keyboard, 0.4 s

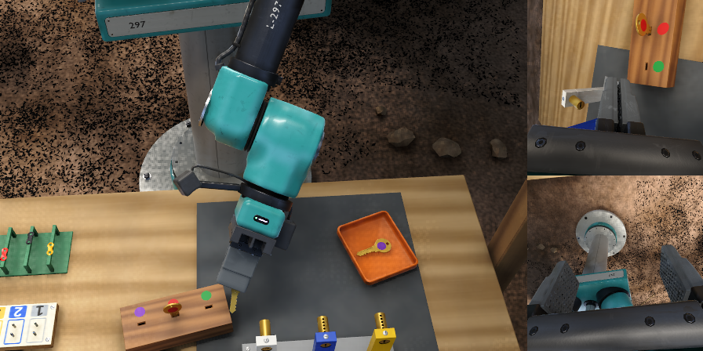R -273 459 622, 0 100 0, -98 0 -17, 94. L -37 702 363, -36 59 -72, -8 75 66, 2. Camera 793, 0 80 60, 100 0 0

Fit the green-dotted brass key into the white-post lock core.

L> d13 w4 k16 q1 l2 x2
